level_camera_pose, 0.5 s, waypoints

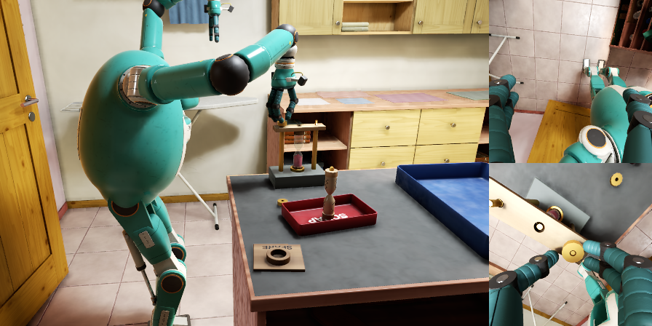R 119 272 1177, 1 100 0, -71 0 -71, 30, tips 0 -23 144, 12 23 146, -12 24 146. L -126 59 1737, 0 100 0, 16 0 -99, 126, tips 0 75 145, 12 -74 147, -12 -74 147. Base. Camera 1355, 0 34 94, 100 1 0
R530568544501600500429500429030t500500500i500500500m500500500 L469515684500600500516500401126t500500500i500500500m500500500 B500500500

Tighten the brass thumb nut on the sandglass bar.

R530572544500600500431500428026t500502501i500497501m500496501
